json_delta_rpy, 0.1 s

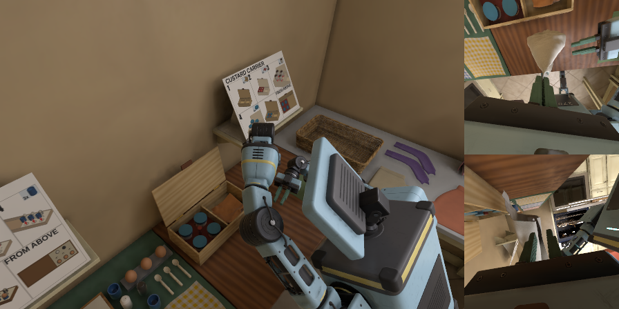R 484 -72 177, -20 95 -24, -98 -21 0, 20. L 491 46 369, -15 6 -99, -37 -93 0, 2. Base. Camera 82 678 1141, 51 -57 -65, -74 -67 0

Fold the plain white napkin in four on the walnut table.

{"right": {"position": {"x": -3.0, "y": 4.8, "z": -1.8}}, "left": {"grip": 0.05}}
